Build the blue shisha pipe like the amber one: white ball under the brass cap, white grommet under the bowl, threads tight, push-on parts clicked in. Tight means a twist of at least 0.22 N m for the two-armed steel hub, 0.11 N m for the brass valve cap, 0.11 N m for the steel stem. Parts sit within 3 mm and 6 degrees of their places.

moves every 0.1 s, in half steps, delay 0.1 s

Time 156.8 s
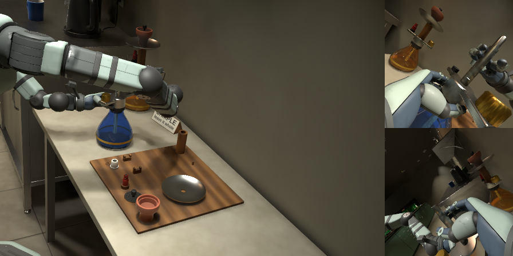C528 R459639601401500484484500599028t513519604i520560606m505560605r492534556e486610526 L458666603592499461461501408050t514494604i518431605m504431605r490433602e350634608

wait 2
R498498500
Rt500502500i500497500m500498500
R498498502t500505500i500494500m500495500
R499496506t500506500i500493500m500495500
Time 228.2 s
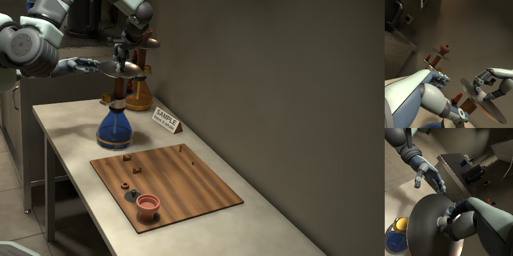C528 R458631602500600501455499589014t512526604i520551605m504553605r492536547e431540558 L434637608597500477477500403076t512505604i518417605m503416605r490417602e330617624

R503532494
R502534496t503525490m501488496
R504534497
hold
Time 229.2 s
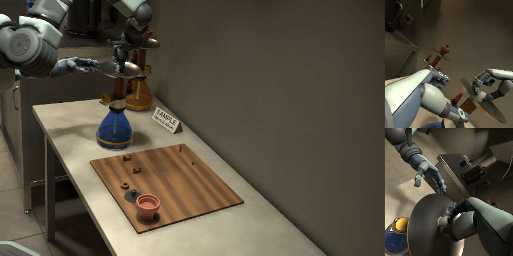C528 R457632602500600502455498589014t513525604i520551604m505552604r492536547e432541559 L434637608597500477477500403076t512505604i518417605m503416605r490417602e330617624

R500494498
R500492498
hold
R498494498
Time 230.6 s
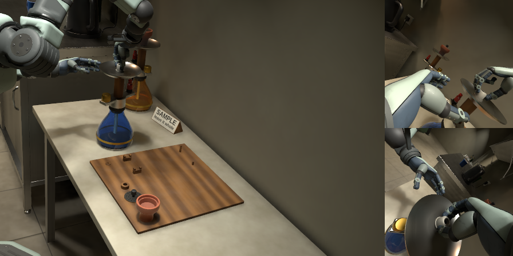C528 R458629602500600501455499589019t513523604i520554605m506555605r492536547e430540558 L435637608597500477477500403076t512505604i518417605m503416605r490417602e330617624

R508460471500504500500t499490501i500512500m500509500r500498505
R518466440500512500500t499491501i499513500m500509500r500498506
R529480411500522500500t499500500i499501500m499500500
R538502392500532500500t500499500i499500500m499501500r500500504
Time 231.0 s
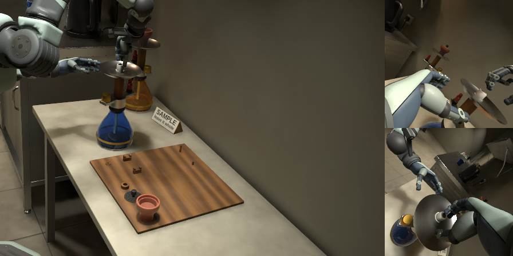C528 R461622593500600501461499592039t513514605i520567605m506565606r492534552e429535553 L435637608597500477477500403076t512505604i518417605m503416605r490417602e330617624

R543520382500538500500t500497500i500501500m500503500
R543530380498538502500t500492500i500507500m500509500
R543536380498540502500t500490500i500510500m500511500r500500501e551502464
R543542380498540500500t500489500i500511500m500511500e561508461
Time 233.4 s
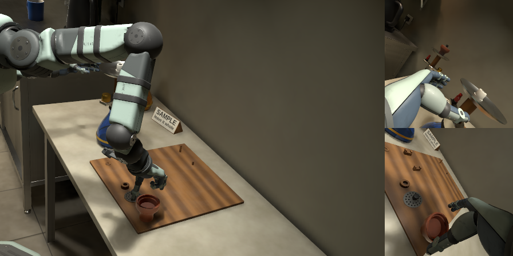C528 R497680498500600500569500573080t512490603i520589604m505588605r492534555e483573497 L435637608597500477477500403076t512505604i518417605m503416605r490417602e330617624

R506524497t501501500i500497501m500498500e508528499
R502530496t500504501i500494501m500494500
R500530498t500504501
R498522500t500507501i500496500m500494500
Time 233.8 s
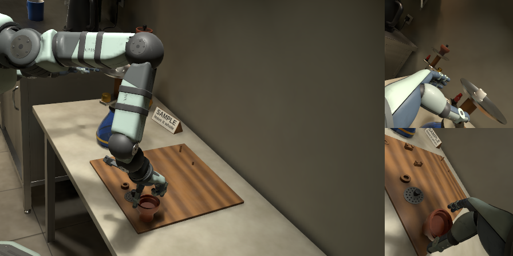C528 R498686497500600500568500573079t513492604i520584606m505585605r492534555e484578495 L435637608597501477477500403076t512505604i518417605m503416605r490417602e330617624

R496512499t500507500i500496499m500495500
R496506499t500505500i500496500m500495500
Rt500504500i500495500m500495500
Rt500505500i500494500m500495500
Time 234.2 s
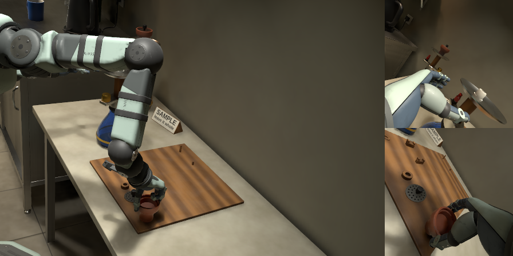C528 R498689497500600500568499573067t513499604i520579605m505578605r492534555e484581494 L435637608597500477477500403076t512505604i518417605m503416605r490417602e330617624

Rt500506500m500495500
Rt500501500i501500500m500499500
Rt501517500i500493500m500492499r500500499
Rt502534497i499485500m500485498r500500497
Rt503545491i498478499m500478496
Ri498478498
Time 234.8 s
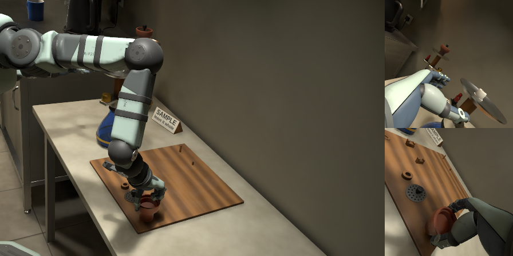C528 R498689497500600500568499573060t513503605i520575605m505576605r492534554e484581494 L435637608597500477477500403076t512505604i518417605m503416605r490417602e330617624

Rt503543489i498477497m500476495r500500498
Ri498477497r500500498
Rr500500498
R498496498
R498490500r500500498
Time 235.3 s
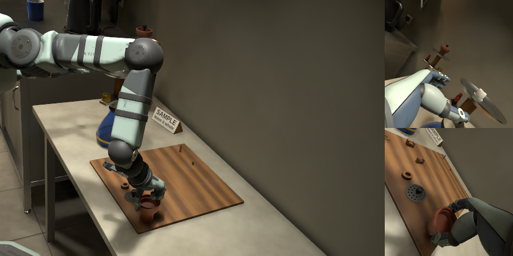C528 R498689497500600500568499573058t513504605i521574605m506575605r492534551e484581494 L435637608597500477477500403076t512505604i518417605m503416605r490417602e330617624

R498480504500498500500
R492460513500494500500
R487438527500490500500r500501498
R480418550500484500500
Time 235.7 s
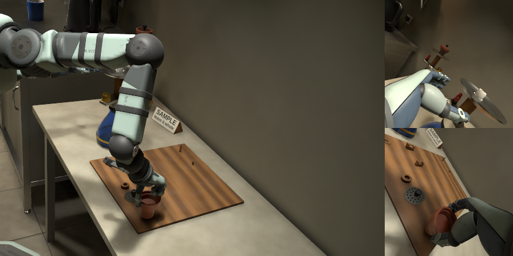C528 R498685499500600500567500574058t513504605i521574605m506576605r492534549e484578496 L435637608597501477477500403076t512505604i518417605m503416605r490417602e330617624

R471408567500476500500
R468406581500468498500
R465408588500462500500r500501499e456416579
R464410592502462500500
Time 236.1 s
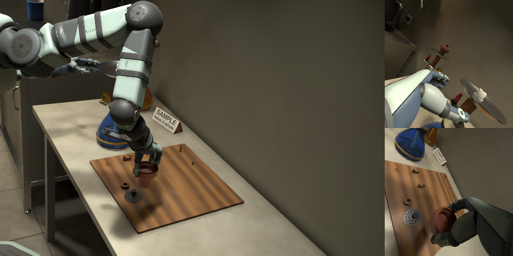C528 R492664515501600500550500587058t513504605i521574605m506576605r492535547e477557515 L435637608597500477477500403076t512505604i518417605m503416605r490417602e330617624

R462412596502462500500
R462416596500462500500
R461416598500462500500
R461418598500462500500
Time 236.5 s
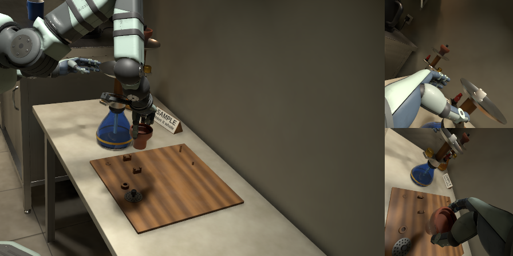C528 R484648533501600500526500597058t513504605i521574605m506575605r492536547e465544529 L435637608597500477477500403076t512505604i518417605m503416605r490417602e330617624

R461418600502462500500
R461420600502462500500
R461422602500462500500e410470523
R461426602500462500500e422476510
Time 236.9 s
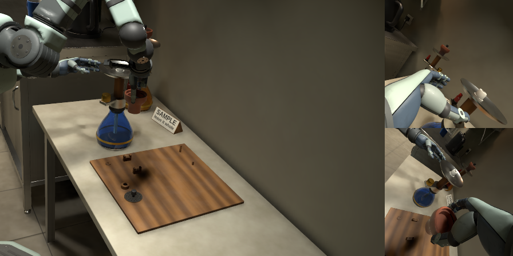C528 R476631555500600500497500600058t513504605i521574605m506575605r492536547e444535543 L435637608597500477477500403076t512505604i518417605m503416605r490417602e330617624

R459426604502462500500
R458430606502464500500e455492508
R458438608502468500500e472492498
R461452602502474498500e485498504
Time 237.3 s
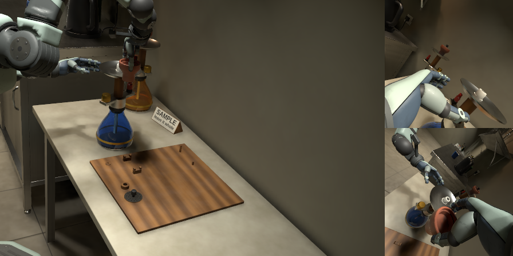C528 R467615578500600500469500595058t513504605i521574605m506575605r492536547e429531545 L435637608597500477477500403076t512505604i518417605m503416605r490417602e330617624

R462468596502482498500
R468492575502490500500
R477508552
R491514525
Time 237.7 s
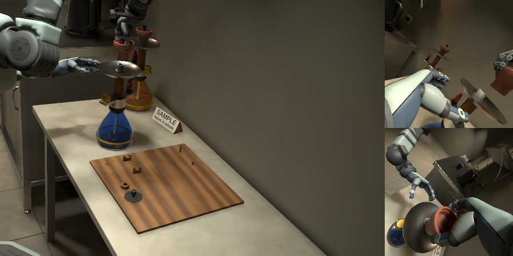C528 R459609598500600500455500590058t513504605i521574605m506575605r492536547e426531548 L435637608597500477477500403076t512505604i518417605m503416605r490417602e330617624

R497512506
hold
hold
hold
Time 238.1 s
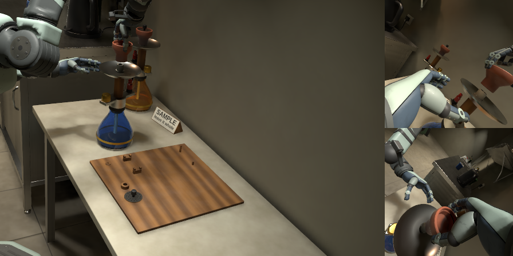C528 R458612602500600500455499589058t513504605i521574605m506575605r492536547e426533550 L435637608597500477477500403076t512505604i518417605m503416605r490417602e330617624

R498498500
hold
R496504498
R494508497
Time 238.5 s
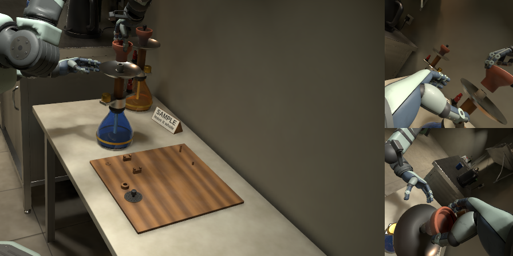C528 R458612602500600501455499590058t513504605i521574605m506575605r492536547e426533550 L435637608597500477477500403076t512505604i518417605m503416605r490417602e330617624

R496510498
R496510498
R496510498
R496508498
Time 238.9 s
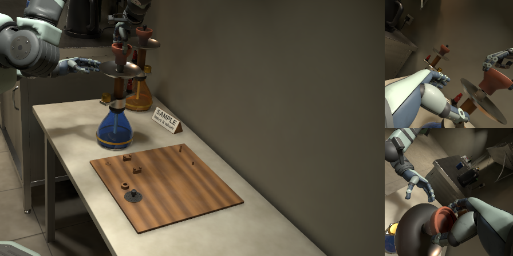C528 R457614602500600501455499590058t513504605i521574605m506575605r492536547e426533551 L435637608597500477477500403076t512505604i518417605m503416605r490417602e330617624

R498508498
R498508498
hold
hold
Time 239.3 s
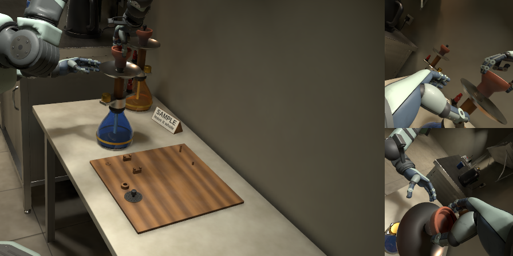C528 R457617602500600501455499590058t513504605i521574605m506575605r492536547e426534552 L435637608597500477477500403076t512505604i518417605m503416605r490417602e330617624

hold
R498504498
R498512500
R498518498
R498524498
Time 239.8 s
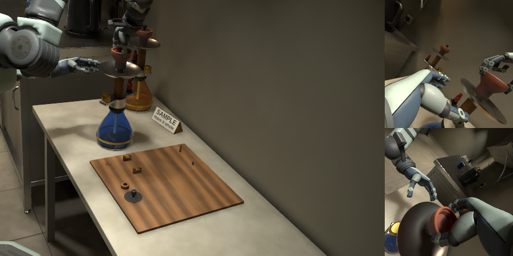C528 R457618602500600501455499589058t513504605i521574605m506575605r492536547e427535553 L435637608597500477477500403076t512505604i518417605m503416605r490417602e330617624

R499526496
R499528494
R501532496t503544489m499478496
R502534496
